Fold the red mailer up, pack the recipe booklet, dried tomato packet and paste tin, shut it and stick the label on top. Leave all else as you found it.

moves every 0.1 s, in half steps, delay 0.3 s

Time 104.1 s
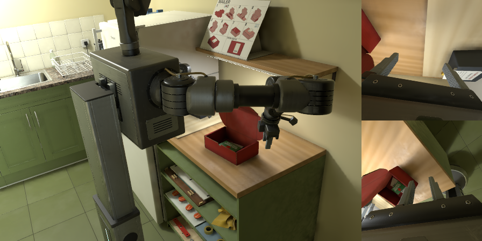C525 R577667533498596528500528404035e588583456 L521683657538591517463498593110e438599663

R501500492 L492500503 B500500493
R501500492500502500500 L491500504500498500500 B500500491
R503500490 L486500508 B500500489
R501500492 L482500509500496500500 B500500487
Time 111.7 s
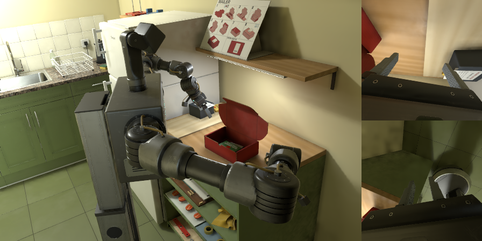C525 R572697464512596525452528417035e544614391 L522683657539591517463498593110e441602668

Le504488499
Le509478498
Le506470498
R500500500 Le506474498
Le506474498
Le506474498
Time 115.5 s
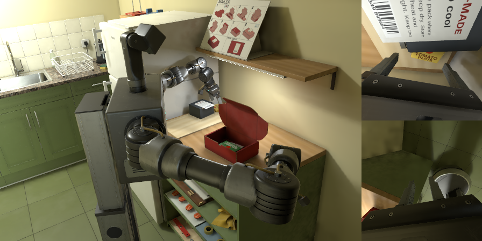C525 R572697464512596525452528417035e544614391 L543694716528595513462498593110e483626663

L493522488490502507500e533478490
Le512492496
hold
hold
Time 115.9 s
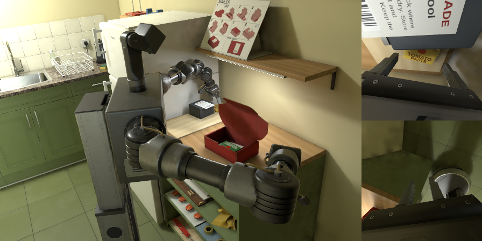C525 R572697464512596525452528417035e544614391 L542697719525596510463500593110e494620660

hold
hold
L503510500501506502500
L502522499500514500500e496512498
L502532496e494520499
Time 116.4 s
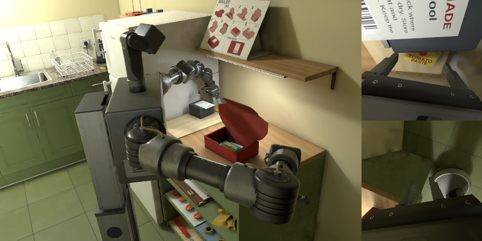C525 R572697464512596525452528417035e544614391 L542697719524596510463500593110e494619660

L499534498500506500500e492528499
L500528500e496524498
L500518500e496518498
L500508500e497510500
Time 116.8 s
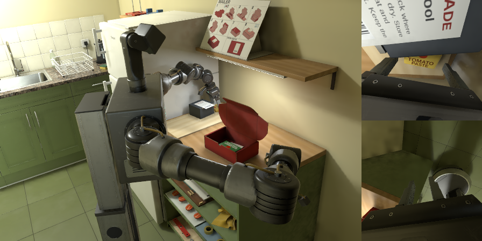C525 R572697464512596525452528417035e544614391 L543701719525597508469500595110e494622660

hold
hold
L500498500500500500470
L500500500
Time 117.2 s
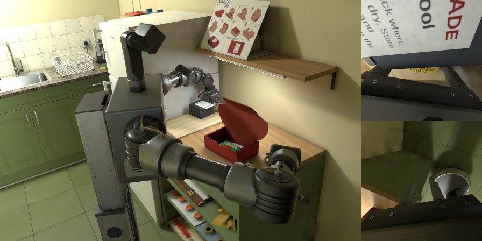C525 R572697464512596525452528417035e544614391 L543705719524597508469500595110e493625660

Le496506501
hold
hold
hold
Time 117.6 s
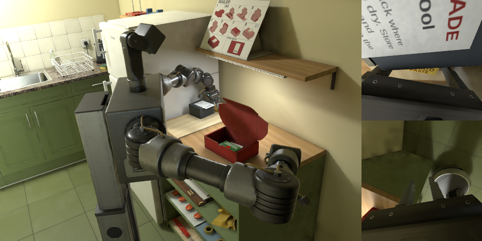C525 R572697464512596525452528417035e544614391 L543705719525597508469500595091e493625660

hold
hold
R500500500
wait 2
L500492500
L500482500e492504503
L500464500e486504505
L498454501e485500506
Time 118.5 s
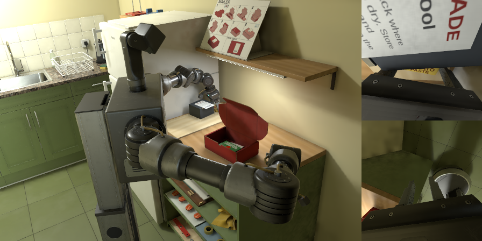C525 R572697464512596525452528417035e544614391 L543704719524597508469500595089e492626660

L497462500e490500503
Le497500500
hold
hold
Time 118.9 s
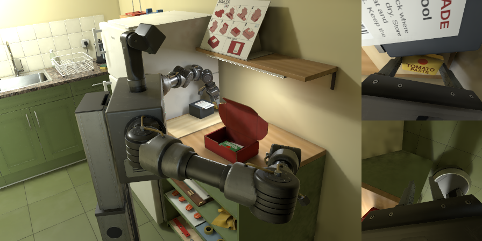C525 R572697464512596525452528417035e544614391 L543697719525597508469500595089e490626661

hold
L520492480505498494500
L536486455510498487500
L547486432511502484500
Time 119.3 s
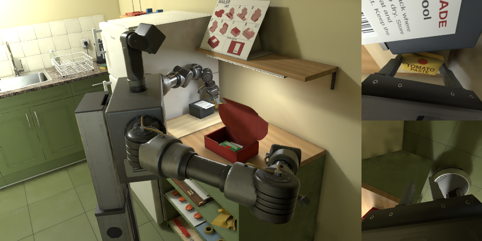C525 R572697464512596525452528417035e544614391 L543697719524597508469500595089e490626661

L551486422512502483500
L562480413516500478500
L562478403518500477500e452564486
L546476398516500481500e446534498
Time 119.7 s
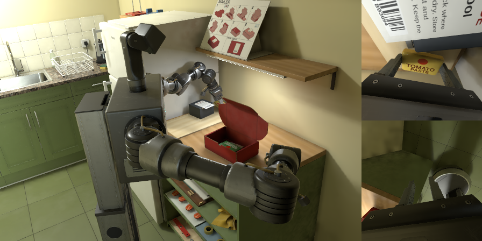C525 R572697464512596525452528417035e544614391 L551695709533593516468495595089e483640659

L510480400511500492500e445494516
L456486408502500506500e440452533
L411490414496500518500e432410546
L386492421492500526500e433380548
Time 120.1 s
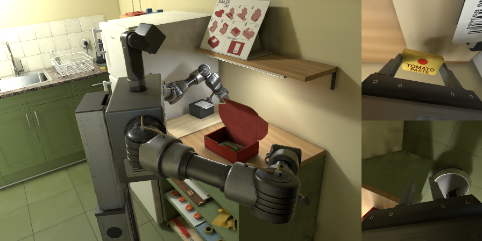C525 R572697464512596525452528417035e544614391 L558690689542586527466487593089e473648658

L380494423492500529500e449370538
L378494421491500532500e460362530
L382488423490500527500e464350519
L392476423485500516500e462314506
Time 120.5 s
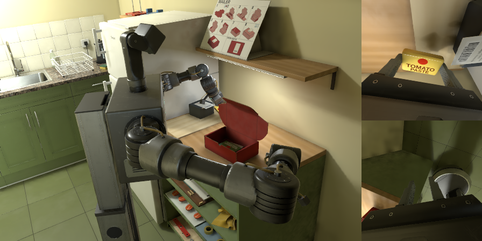C525 R572697464512596525452528417035e544614391 L541689675530592524468486594089e461629667

L406464425481500504500e459302488
L421456432478500494500
L444458445479500488500
L472470469
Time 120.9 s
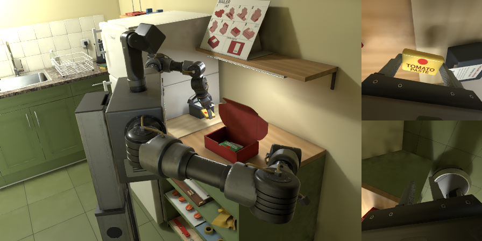C525 R572697464512596525452528417035e544614391 L520686661519597517470489595089e454597668

L490486490494500495500
hold
hold
hold
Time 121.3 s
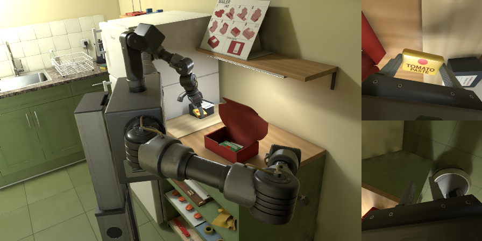C525 R572697464512596525452528417035e544614391 L512680653524597508469499595089e447580664

hold
hold
L502498499
hold
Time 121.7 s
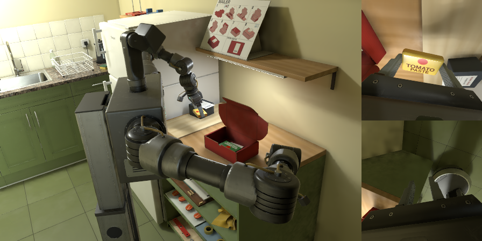C525 R572697464512596525452528417035e544614391 L513680654524597508469500595089e447580664

hold
hold
hold
R500496500
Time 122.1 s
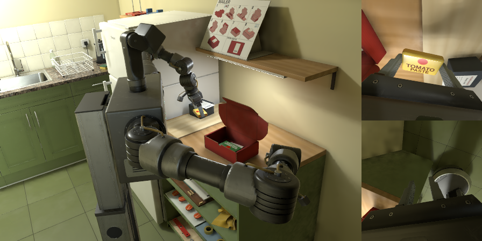C525 R572697464512596525452528417035e544614391 L513680653524597508469500595089e447580664

R500490500e500488500 L500500500e502498503
R500482500e500480500 Le504494505
R500474500e500472500 L500500500e508492507
R499470498e500470500 Le508492507
R499464498e500464500 Le509490508
R499462498e500460500 Le509490508
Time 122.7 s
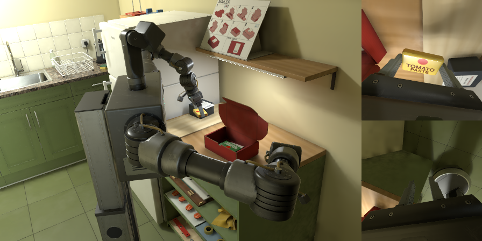C525 R572694464512596525452528417035e544611391 L513680653525597508469500595089e447579665

R500456500e500456500 Le509488508
R500454500e500454500 L499502498e509490508
R500452500e500452500 Le509488508
R500454500e500452500 Le510488507
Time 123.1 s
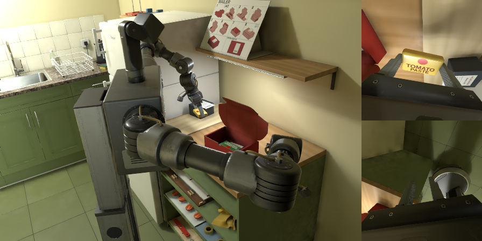C525 R572687464512596525452528417035e544603391 L513680653524597508469500595089e449577667

R500454500e500454500 L500498500e509488506
R500454500e500456500 Le506488505
R499458498e500458500 Le508488504
R499462498e500462500 Le505490504
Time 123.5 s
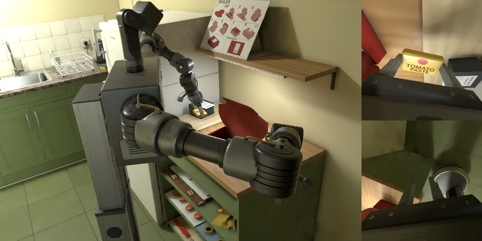C525 R572677464512596525452528417035e544594391 L513681653524597508469500595089e451575668

R500468500e500468500 L499498498e504492502
R500472500e500474500 Le501492502
R500482500e500482500
R500486500e500486500
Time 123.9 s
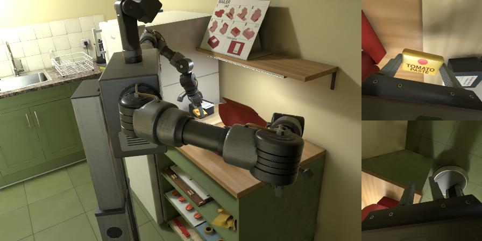C525 R572670464512596525452528417035e544587391 L513680653524597508469500595089e452574669

hold
hold
hold
hold
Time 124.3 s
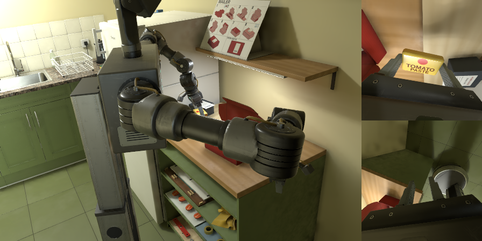C525 R572667464512596525452528417035e544584391 L513680653525597508469500595089e453573669

L502498499 B500500501
R501500502 L503498498 B500500503
R501500504 L505498496 B500500505
R502500509500498500500 L506498498 B500500507
R502498509 L509498496500502500500 B500500509
R503498508500498500500 L514498495 B500500511
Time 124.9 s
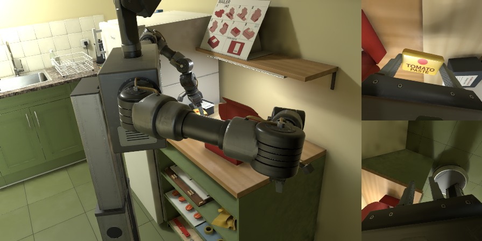C525 R572667465512596525452528417035e545584392 L513680653524597508469500595089e452574669

R503498508500498500500 L517500492500504500500 B500500512
R503500508 L522500489500504500500 B500500513
R502500509500498500500 L525500486500506500500 B500500515
R502500509500498500500 L529498486500506500500 B500500517
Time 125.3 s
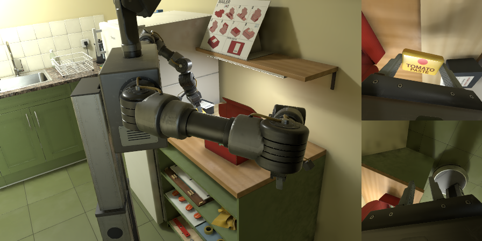C525 R574667470510596526455528415035e549584397 L511680654524597509467500594089e448576669

R502500509 L531498484500506500500 B500500519
R502500506500498500500 L534498485500506500500 B500500520
R501500504 L537500482500508500500 B500500521
R501498504 L543498480500508500500 B500500522
